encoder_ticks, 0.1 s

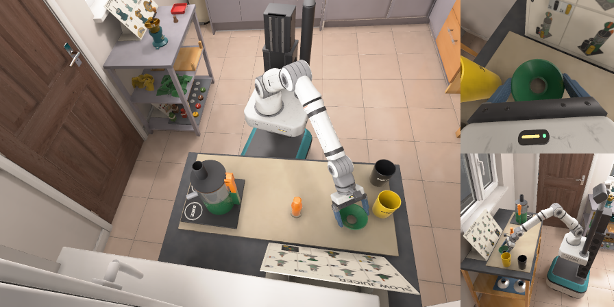R joints -45 39 82 0 20 0, 600 533 55, 45 44 -78, 71 -71 1, 102. Torso joints 331. Camera 1062 407 1153, -44 -34 -83, -39 91 -16
1539,2494,2978,2043,2280,2049,102,331

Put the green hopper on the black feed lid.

1539,2494,2977,2043,2281,2048,92,331
